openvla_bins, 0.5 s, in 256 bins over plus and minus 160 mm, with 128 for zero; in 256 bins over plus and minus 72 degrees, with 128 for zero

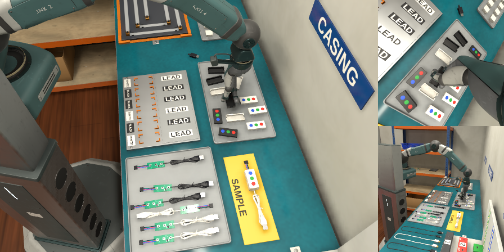R 136 -75 1028, 7 95 32, -7 -31 95, 0, tips 43 60 112, 20 42 63, 5 44 117. Base. Camera 846, -1 -57 -82

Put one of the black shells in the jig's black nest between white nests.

25 141 90 129 169 188 0 128 128 128 128 128 128 128 128 128 128 128 128
